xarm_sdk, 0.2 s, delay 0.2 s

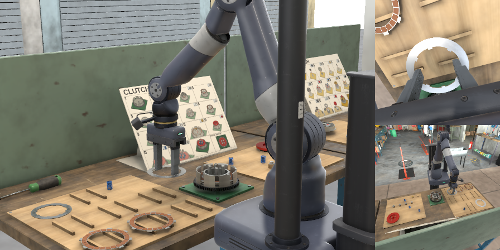R 422 117 964, 0 0 -100, 99 13 0, 55. Base. Camera -747 916 1422, 78 -58 -23, -60 -80 -2
arm.set_servo_cartesian([421.7, 116.9, 964.1, -180.0, -0.3, 97.3])
arm.set_gripper_position(428)
base.move(0.0, 0.0, 0.0)

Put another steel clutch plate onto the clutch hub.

arm.set_servo_cartesian([419.5, 16.4, 963.3, -179.9, 0.1, 97.3])
arm.set_gripper_position(446)
base.move(0.0, -0.1, 0.0)
